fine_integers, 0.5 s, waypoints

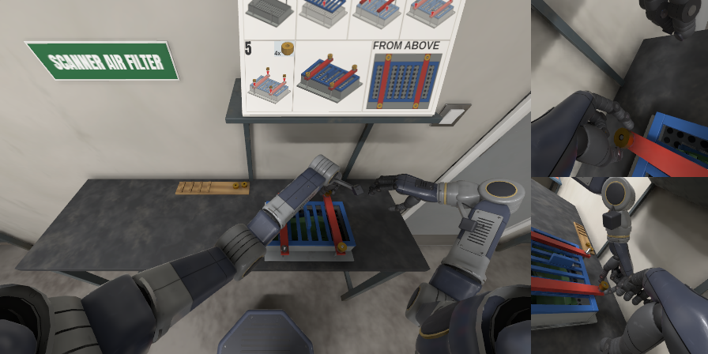R 453 -378 181, 21 31 -93, 53 76 38, 65, tips 15 7 124, 21 86 126, 4 87 125, -12 87 122, -28 89 109. L 547 -243 100, 0 0 -100, -79 62 0, 6, tips -1 -31 124, 32 -60 125, 6 -45 69, -10 -42 62, -22 -41 56. Base. Head 0 49. Camera 112 -3 685, 66 0 -75, 0 -100 0
45326,-37792,18114,8968,28427,5576,6455,1457,689,12439,2070,8622,12561,416,8665,12518,-1248,8681,12185,-2788,8905,10930,54664,-24296,10045,13752,-28214,-48,589,-118,-3133,12428,3181,-5982,12549,650,-4463,6939,-1019,-4202,6201,-2175,-4072,5609,0,0,0,10,8496

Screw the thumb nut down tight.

45305,-37780,18127,8968,28426,5576,6439,1453,644,12425,2075,8591,12561,430,8658,12514,-1250,8662,12185,-2793,8948,10902,54659,-24295,10075,13747,-28218,-37,1375,1740,-2737,12354,1520,-6307,12460,641,-4473,6875,-1024,-4199,6173,-2144,-4075,5610,-4,-5,2,4,8494
